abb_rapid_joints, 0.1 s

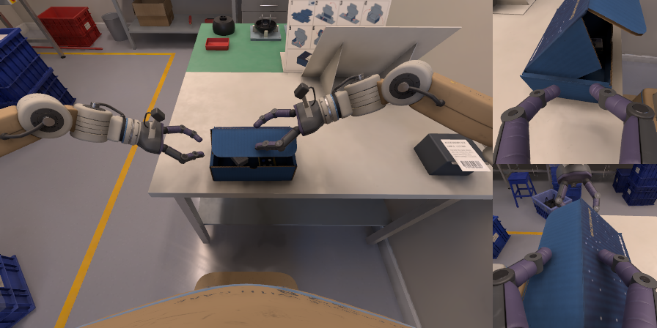R joints 73 33 -74 83 -47 27 144, 450 -33 967, -2 89 -46, 100 1 -3, 57, tips 0 -37 146, 0 37 147. L joints 67 49 -78 94 -38 17 144, 463 134 907, 21 -81 -55, -97 -22 -4, 36, tips 0 26 146, 0 -26 147. Torso joints 482. Base. Head 0 54. Camera 96 1 1340, 58 0 -82, 0 -100 0
T_ROB_R: MoveAbsJ [72.7,33.1,-73.6,83.0,-47.2,27.1,143.8], vmax, fine, tool0;
T_ROB_R: g_MoveTo 57.2;
T_ROB_R: Set_thumb [0.0,-37.0,145.5];
T_ROB_R: Set_index [0.0,36.8,146.7];
T_ROB_L: MoveAbsJ [67.0,49.2,-77.6,93.6,-38.0,16.9,143.7], vmax, fine, tool0;
T_ROB_L: g_MoveTo 35.8;
T_ROB_L: Set_thumb [0.0,26.4,146.2];
T_ROB_L: Set_index [0.0,-26.0,146.8];
Set_torso [481.6];
Set_base [0.0,0.0,0.0];
Set_head [0.1,54.4];

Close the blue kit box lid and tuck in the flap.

T_ROB_R: MoveAbsJ [72.6,33.2,-73.6,83.2,-47.1,27.1,143.8], vmax, fine, tool0;
T_ROB_R: g_MoveTo 55.2;
T_ROB_R: Set_thumb [0.0,-36.2,145.4];
T_ROB_R: Set_index [0.0,36.4,146.7];
T_ROB_L: MoveAbsJ [74.3,39.5,-82.8,76.4,-46.6,31.0,134.4], vmax, fine, tool0;
T_ROB_L: g_MoveTo 35.9;
T_ROB_L: Set_thumb [0.0,26.2,146.3];
T_ROB_L: Set_index [0.0,-26.1,146.9];
Set_base [-0.1,0.0,0.0];
Set_head [-0.1,54.4];
